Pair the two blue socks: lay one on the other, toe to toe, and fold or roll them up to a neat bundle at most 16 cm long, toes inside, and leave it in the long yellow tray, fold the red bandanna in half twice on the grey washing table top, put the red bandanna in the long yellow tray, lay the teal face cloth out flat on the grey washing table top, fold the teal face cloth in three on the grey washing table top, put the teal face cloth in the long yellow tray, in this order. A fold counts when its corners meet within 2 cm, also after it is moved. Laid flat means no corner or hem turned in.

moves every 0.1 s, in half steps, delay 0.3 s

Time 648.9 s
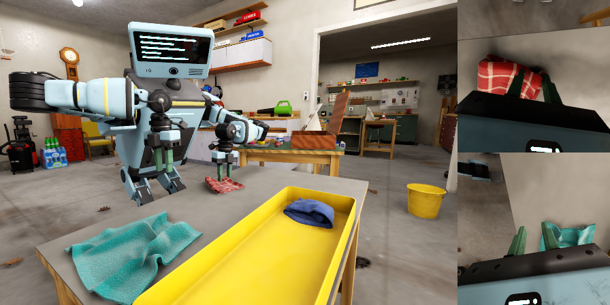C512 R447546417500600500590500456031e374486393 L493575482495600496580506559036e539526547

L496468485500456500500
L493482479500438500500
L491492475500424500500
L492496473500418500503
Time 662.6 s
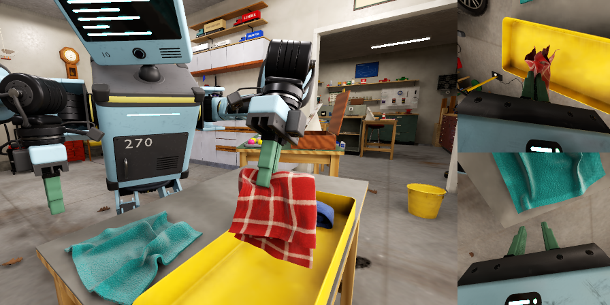C512 R414546348500600500571500429031e337486348 L515531332478593469555538575003e534496423

L477536479491500507500
L493538493493500505500
L505536509495500503500
L517532523
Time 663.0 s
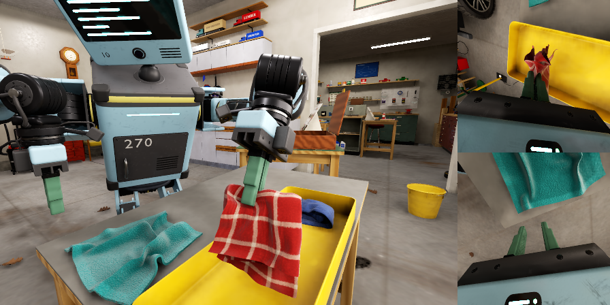C512 R414546347500600500571500429031e337486348 L508537326474590465553544573003e530500421

L526526534
L531524539
L531522541e539512542
L532524543e538510544
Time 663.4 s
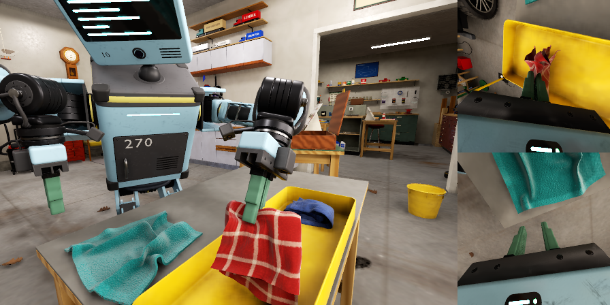C512 R414546347500600500571500429031e337486348 L510545328473588462552547571003e533506424

L534524545
L534526547
L534526547
L536528545
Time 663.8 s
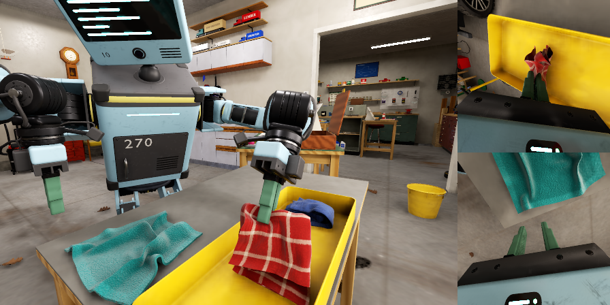C512 R414546347500600500571500429031e337486348 L517550338473588462552547571003e542510433

L536532545
L534534545500500502500
L532536545498500502500
L532536543
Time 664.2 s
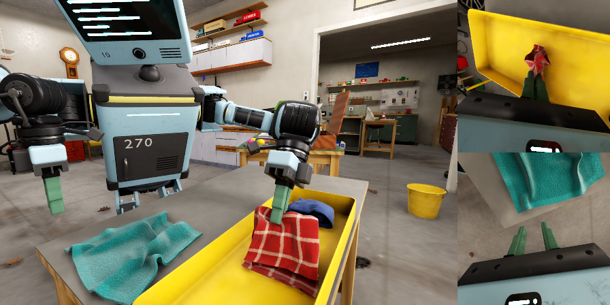C512 R414546348500600500571500429031e337486348 L523555347473588462552547571003e549514443

L532536543498500502500e518510547
L531534541e516508545
L531534541498500502500e514510546
L529530538
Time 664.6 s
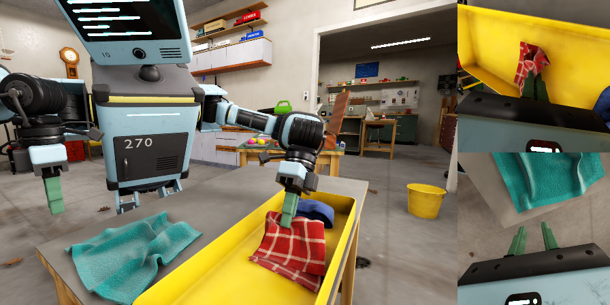C512 R414546348500600500571500429031e337486348 L531564358472588461552548571003e553518454

L527524536
L524520532
L521514525
L514510518
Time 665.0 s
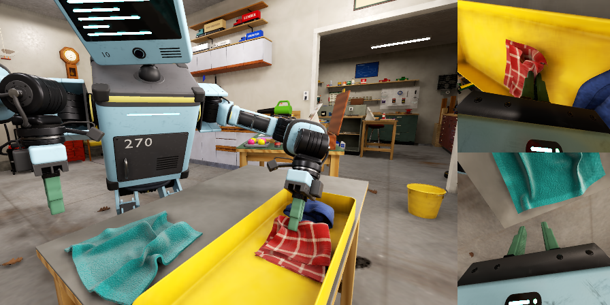C512 R414546348500600500571500429031e337486348 L537570366471587460551550570003e556520464

L509506511
L503502505
hold
hold
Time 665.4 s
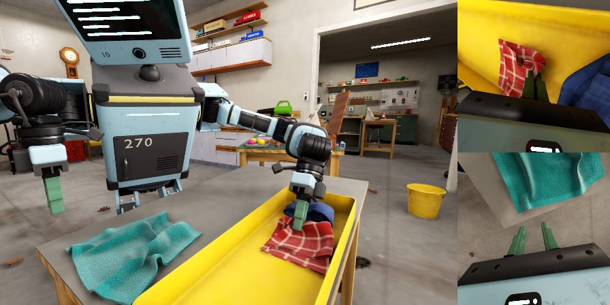C512 R414546348500600500571500429031e337486348 L541573372471587460551550570003e557520470

hold
hold
L500502500
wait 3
L499500504500504500500
L497498506500506500500
L493498509500510500500
L490498511500514500500
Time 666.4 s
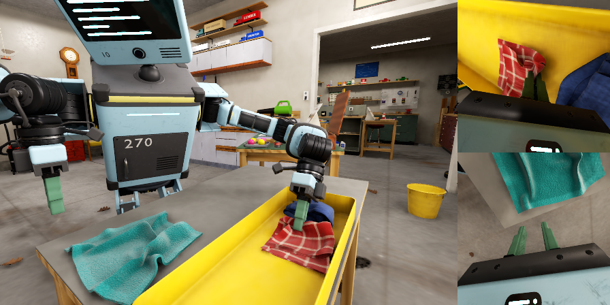C512 R414546348500600500571500429031e337486348 L541574372471587460551550570003e558520471

L490498511500516500500
L490500511500514502500
L491502509500510502500
L495502505500506500500
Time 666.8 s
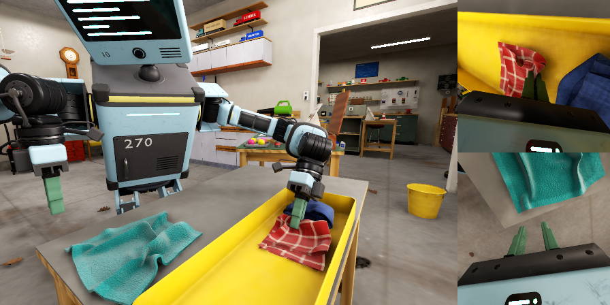C512 R414546348500600500571500429031e337486348 L540573374468587462557550565003e558520471

L497500504
hold
hold
hold
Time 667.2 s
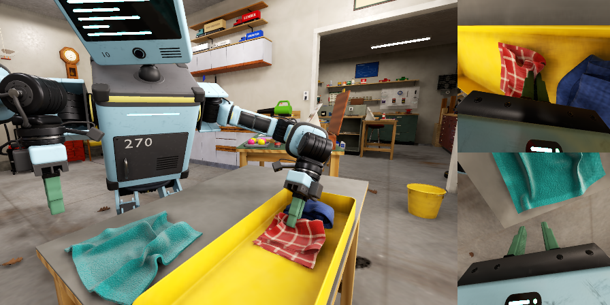C512 R414546348500600500571500429031e337486348 L538573375465587464561550561003e558521472

L500500500500502500510
L500498500
L502496500
L504494503500500500508
L505490505
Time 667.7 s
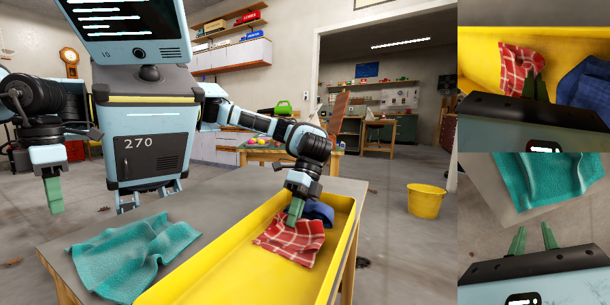C512 R414546348500600500571500429031e337486348 L538573376464587465561550561010e558521472

L509488509500500498504
L514482514503500496500
L516474516507500493507
L514462514512500488500
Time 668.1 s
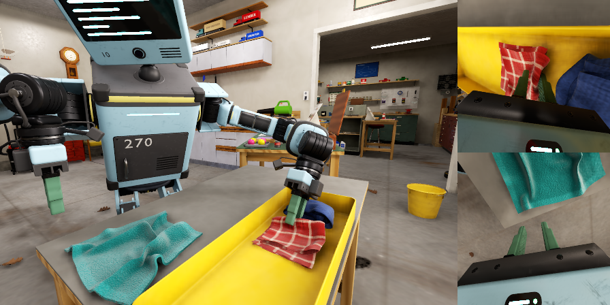C512 R414546347500600500571500429031e337486348 L539572376464587465561550561021e558520472

L511454508519498482510e505462477
L505450493523498477500
L500456474523496477509
L497472451523494479500
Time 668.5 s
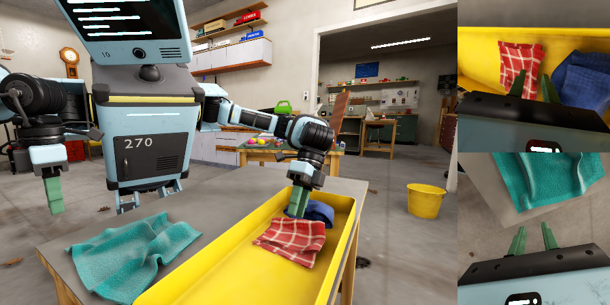C512 R414546348500600500571500429031e337486348 L542566379469590469564544563032e559517473

L495488433521490481508
L495498421519490482500
L495502419518490484508
L497504421518488484500
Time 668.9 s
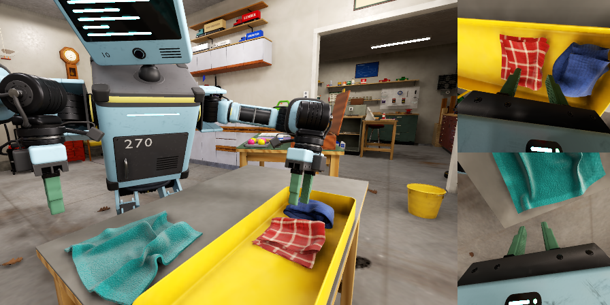C512 R414545348500600500571500429031e337486348 L543557374485598485567521571051e557509459

L496502427514490484503
L498502445510492487500
L499500465507494493500
L500502484
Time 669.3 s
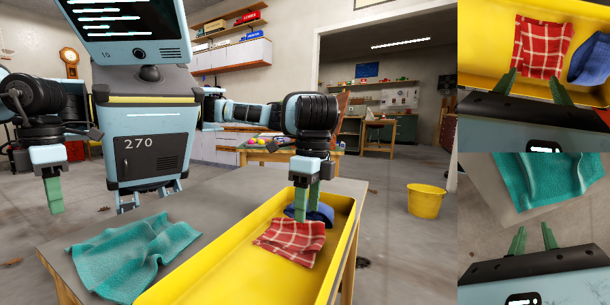C512 R414546348500600500571500429031e337486348 L542557357497600499562503578067e544506434

L501500494500500498500
hold
hold
L500510500
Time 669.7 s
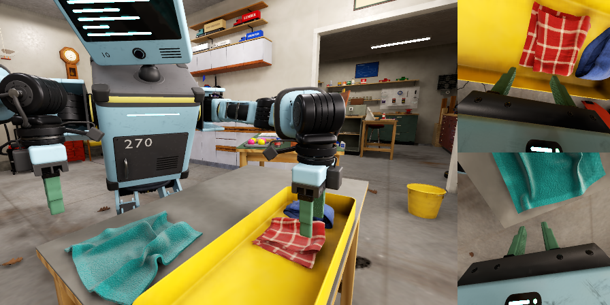C512 R414546347500600500571500429031e337486348 L541557349503600505559494581070e532503422

L500520502
L502532502
L503540505
L501544504
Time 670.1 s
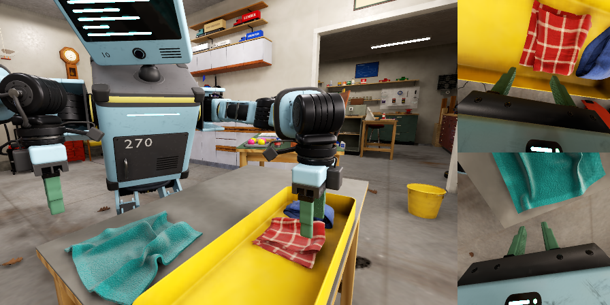C512 R414546348500600500571500429031e337486348 L542558348504600505559494581070e532503422

L502540502
L502536502
L500530500
L500524500
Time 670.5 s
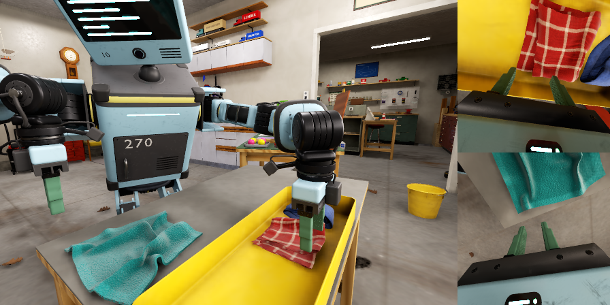C512 R414546348500600500571500429031e337486348 L542566349504600505559494581070e532508423

L500518500e498502500
L500512500
L500506498
hold
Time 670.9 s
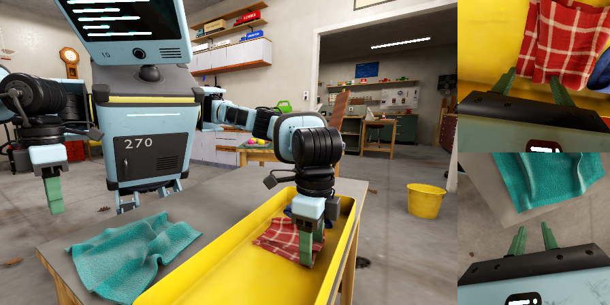C512 R414546348500600500571500429031e337486348 L542573350504600505559494581070e531511423

L500502500
hold
hold
hold
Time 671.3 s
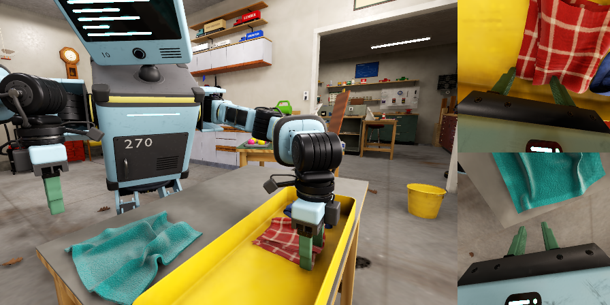C512 R414546347500600500571500429031e337486348 L542575349504600505559494581070e531511423

hold
L500502500
hold
L500504500
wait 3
L500504502500500500500
hold
hold
L500504500
hold
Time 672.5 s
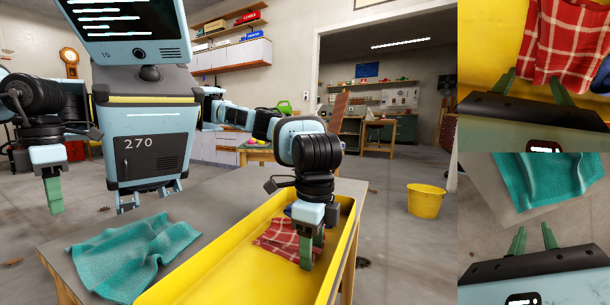C512 R414546348500600500571500429031e337486348 L542575349504600504559494581070e531511423

hold
L500504500500500500494
L498504498
L497504495502500500495
L497504495
L497504495500500498495
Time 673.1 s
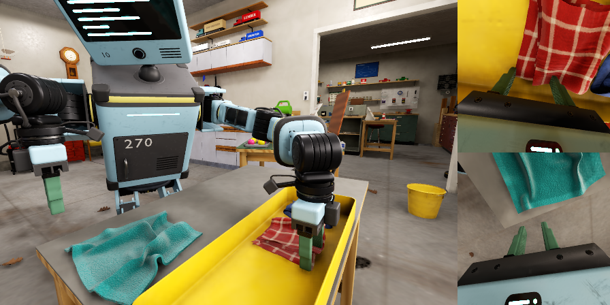C512 R414546348500600500571500429031e337486348 L542575349503600504559495581064e531511423

L497504495
L497504495500500500496
L497504495
L497504495502500500495
